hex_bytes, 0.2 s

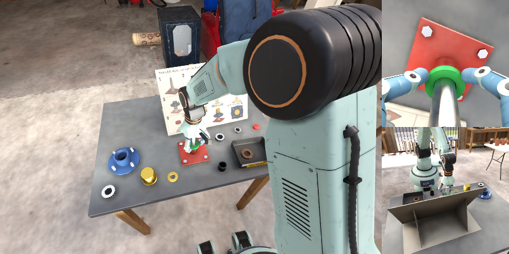R 8 582 396, 0 100 0, -100 0 -9, 45, tips 0 -31 147, 26 15 147, -26 15 146. Base. Camera 650, 0 77 64, 100 0 0

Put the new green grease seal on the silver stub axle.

800800808800800800A498007B180984D82B80B7B982580B800800800
